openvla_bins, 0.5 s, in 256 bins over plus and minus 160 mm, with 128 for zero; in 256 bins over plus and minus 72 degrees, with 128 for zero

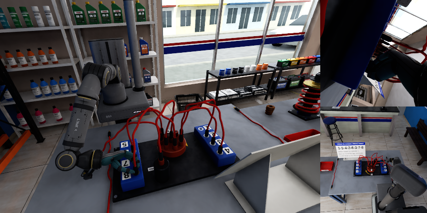R -93 224 544, 83 52 -21, 51 -53 68, 10, tips 10 29 104, 18 50 105, 3 53 106. Base. Camera 531, -5 -87 -48

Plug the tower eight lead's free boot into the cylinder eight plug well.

126 130 131 129 129 128 0 128 131 127 127 125 126 128 126 127 128 128 128
